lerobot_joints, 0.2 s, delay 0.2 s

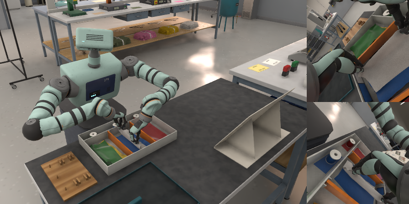R joints 78 63 -57 133 105 -64 15, 379 -46 75, 0 7 -100, 3 100 7, 0, tips 11 37 105, 18 43 106, 3 46 104. L joints 92 34 -61 85 118 -80 -3, 527 -51 74, 0 7 -100, 3 100 7, 0, tips 13 -36 105, 18 -45 105, 3 -42 105. Torso joints 146. Base. Camera 1327 -636 856, -66 57 -50, 66 76 0
{"right_j1.pos": 77.8, "right_j2.pos": 63.1, "right_j3.pos": -57.3, "right_j4.pos": 133.3, "right_j5.pos": 105.1, "right_j6.pos": -63.6, "right_j7.pos": 14.5, "right_grip.pos": 0, "right_thumb_x.pos": 11.3, "right_thumb_y.pos": 36.5, "right_thumb_z.pos": 105.2, "right_index_x.pos": 18.1, "right_index_y.pos": 43.5, "right_index_z.pos": 105.9, "right_middle_x.pos": 2.9, "right_middle_y.pos": 45.6, "right_middle_z.pos": 103.7, "left_j1.pos": 91.8, "left_j2.pos": 34.0, "left_j3.pos": -60.9, "left_j4.pos": 85.2, "left_j5.pos": 117.7, "left_j6.pos": -80.2, "left_j7.pos": -2.6, "left_grip.pos": 0, "left_thumb_x.pos": 12.6, "left_thumb_y.pos": -36.3, "left_thumb_z.pos": 105.1, "left_index_x.pos": 18.5, "left_index_y.pos": -44.9, "left_index_z.pos": 105.2, "left_middle_x.pos": 2.9, "left_middle_y.pos": -41.5, "left_middle_z.pos": 105.4, "t1.pos": 145.8, "forward.pos": 0.0, "left.pos": 0.0, "turn_left.pos": 0.0}

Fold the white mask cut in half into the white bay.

{"right_j1.pos": 74.9, "right_j2.pos": 64.7, "right_j3.pos": -56.8, "right_j4.pos": 133.7, "right_j5.pos": 104.6, "right_j6.pos": -62.0, "right_j7.pos": 11.6, "right_grip.pos": 0, "right_thumb_x.pos": 14.6, "right_thumb_y.pos": 59.2, "right_thumb_z.pos": 95.7, "right_index_x.pos": 15.9, "right_index_y.pos": 26.3, "right_index_z.pos": 98.4, "right_middle_x.pos": 3.3, "right_middle_y.pos": 41.9, "right_middle_z.pos": 101.9, "left_j1.pos": 91.8, "left_j2.pos": 32.2, "left_j3.pos": -61.8, "left_j4.pos": 83.9, "left_j5.pos": 116.5, "left_j6.pos": -79.8, "left_j7.pos": -2.4, "left_grip.pos": 0, "left_thumb_x.pos": 15.2, "left_thumb_y.pos": -57.7, "left_thumb_z.pos": 95.6, "left_index_x.pos": 16.8, "left_index_y.pos": -32.8, "left_index_z.pos": 99.6, "left_middle_x.pos": 4.2, "left_middle_y.pos": -34.3, "left_middle_z.pos": 102.0, "t1.pos": 145.8, "forward.pos": 0.0, "left.pos": 0.0, "turn_left.pos": 0.0}
